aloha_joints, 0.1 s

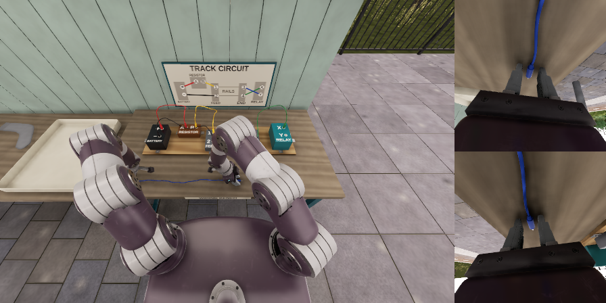R joints -36 53 12 98 -35 37 158, 383 -46 17, 1 -43 -91, 100 1 1, 32. L joints 36 37 43 79 -72 21 123, 378 512 17, 0 42 -91, -100 0 0, 32. Torso joints 733. Base. Camera 15 3 779, 59 0 -81, 1 -100 0
[0.622, 0.638, 0.748, 1.371, -1.254, 0.368, 2.139, 0.34, -0.635, 0.922, 0.206, 1.716, -0.611, 0.652, 2.749, 0.34, 0.733, 0.000, 0.000, 0.000]

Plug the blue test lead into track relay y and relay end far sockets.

[0.622, 0.641, 0.743, 1.372, -1.250, 0.369, 2.135, 0.34, -0.634, 0.927, 0.207, 1.713, -0.613, 0.651, 2.751, 0.34, 0.732, 0.000, 0.000, 0.000]
